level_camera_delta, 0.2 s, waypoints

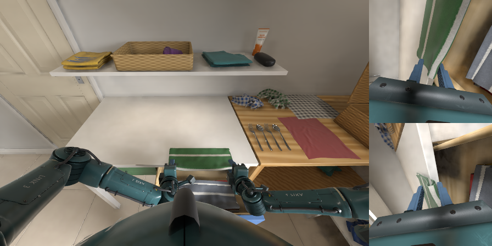R 219 571 315, 0 50 87, 1 87 -50, 33. L -57 571 317, -1 50 87, 2 87 -50, 33. Base. Head 0 43. Camera 1403, 0 68 73, 100 0 0

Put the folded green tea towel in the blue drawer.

R501497496500500500494 L500496497500500500494 B500500500 E501499
